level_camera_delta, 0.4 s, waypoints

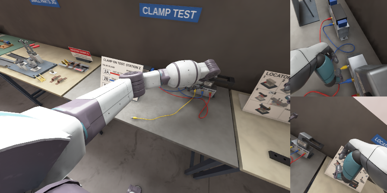R 657 368 334, 10 96 28, 36 -29 89, 11, tips 24 36 133, 26 81 135, 9 54 93. L 390 590 592, 53 84 11, 83 -48 -29, 11, tips 24 -36 133, 26 -81 135, 8 -54 93. Base. Head 22 49. Camera 677, 0 75 66, 100 0 0

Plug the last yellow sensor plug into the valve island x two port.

R350492511489481529501t500500500i500501500m500500500 L444397555503539519499t500500500i500500500m500500500 B500500500 E499500
